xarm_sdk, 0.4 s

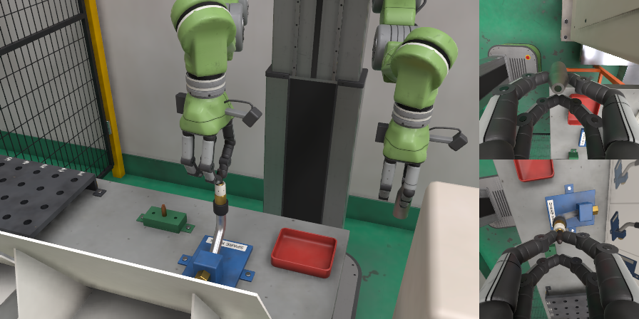R 548 -59 187, 0 -1 -100, 99 -10 0, 3, tips 20 -8 146, 18 11 145, -18 4 145, -18 -4 145. L 428 246 126, 0 0 -100, 100 0 0, 19, tips 17 16 145, 18 -19 145, -18 -4 145, -18 5 145. Base. Camera 1146 204 627, -80 -28 -54, -33 95 -1
right.set_servo_cartesian([548.4, -58.6, 187.4, -179.8, 0.4, 84.0])
right.set_gripper_position(17)
right.move_thumb(19.6, -8.0, 145.6)
right.move_index(18.4, 10.5, 144.9)
right.move_middle(-18.4, 4.5, 144.7)
right.move_ring(-18.4, -4.5, 144.7)
left.set_servo_cartesian([428.3, 246.2, 126.4, -180.0, 0.0, 90.2])
left.set_gripper_position(126)
left.move_thumb(17.5, 15.7, 145.3)
left.move_index(18.4, -19.0, 145.4)
left.move_middle(-18.4, -4.2, 145.0)
left.move_ring(-18.4, 4.6, 144.8)
base.move(0.0, 0.0, 0.0)

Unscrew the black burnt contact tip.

right.set_servo_cartesian([563.7, -53.6, 188.7, -179.8, 0.3, 132.7])
right.set_gripper_position(0)
right.move_thumb(18.4, 25.5, 121.7)
right.move_index(18.4, -32.9, 111.4)
right.move_middle(-18.4, -37.7, 108.4)
right.move_ring(-18.4, 37.7, 108.4)
left.set_servo_cartesian([428.9, 246.0, 126.5, -180.0, 0.0, 90.2])
left.set_gripper_position(27)
left.move_thumb(17.8, -18.3, 125.2)
left.move_index(18.4, 29.0, 111.9)
left.move_middle(-18.4, 39.0, 106.4)
left.move_ring(-18.4, -38.5, 106.3)
base.move(0.2, 0.2, 0.0)
